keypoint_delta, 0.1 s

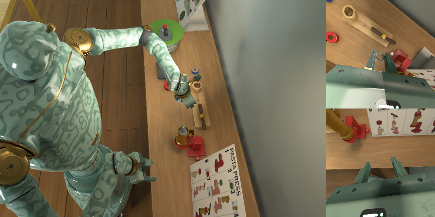R -54 1022 322, 55 82 13, 24 0 -97, 60. L 119 1000 637, 32 94 14, 41 -1 -91, 24. Camera 1198, -1 85 52, 100 1 0

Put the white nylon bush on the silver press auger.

R500500500 L475473473501495490532496450
